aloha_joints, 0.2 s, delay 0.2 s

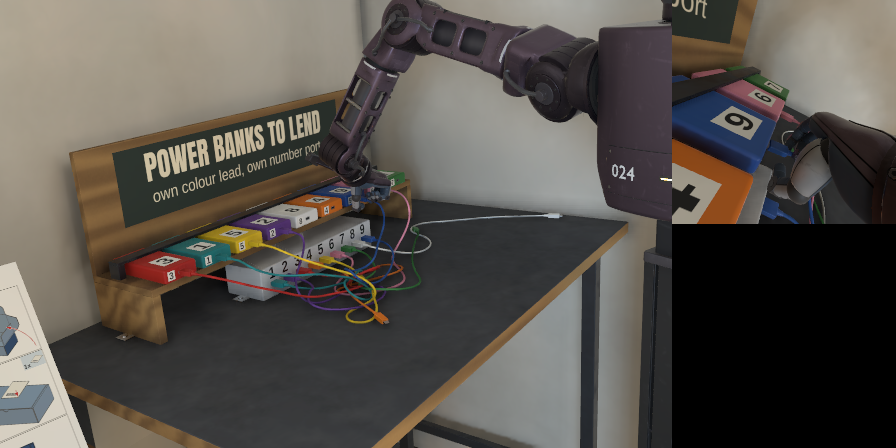R joints -14 111 -58 86 -95 61 -13, 90 -677 927, -11 -33 -94, -95 -26 20, 9, tips 14 24 91, 14 55 92, 5 37 65, -8 34 55, -18 33 50. Torso joints 692. Base. Camera 852 535 1322, -47 -83 -29, -85 51 -9
[-0.240, 1.946, -1.005, 1.507, -1.661, 1.072, -0.220, 0.11, 0.014, 0.024, 0.091, 0.014, 0.055, 0.092, 0.005, 0.037, 0.065, -0.008, 0.034, 0.055, -0.018, 0.033, 0.050, 0.692, 0.000, 0.000, 0.000]

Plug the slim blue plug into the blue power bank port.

[-0.149, 2.041, -1.166, 1.613, -1.637, 0.848, -0.243, 0.10, 0.015, 0.025, 0.091, 0.015, 0.054, 0.091, 0.005, 0.037, 0.063, -0.008, 0.034, 0.054, -0.018, 0.033, 0.050, 0.692, 0.000, 0.000, 0.000]
